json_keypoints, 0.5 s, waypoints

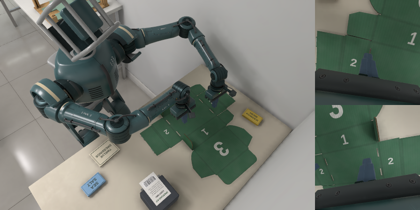R 473 137 101, 21 3 -98, -28 -96 -9, 0. L 537 341 52, 17 -5 -98, -29 -96 0, 0. Base. Camera 683 -414 1046, -32 47 -82, 81 59 3
{"right": {"points": [447.7, 133.0, 218.8, 475.3, 146.4, 102.3, 469.7, 127.2, 100.5]}, "left": {"points": [517.1, 346.5, 169.8, 534.4, 331.2, 51.6, 540.2, 350.3, 51.7]}, "base": [0.0, 0.0, 0.000]}

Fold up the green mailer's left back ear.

{"right": {"points": [423.7, 173.4, 166.7, 452.4, 188.8, 50.8, 446.8, 169.4, 48.6]}, "left": {"points": [594.6, 396.9, 161.4, 614.0, 387.1, 43.0, 619.8, 406.5, 44.1]}, "base": [-0.1, -0.1, 0.000]}
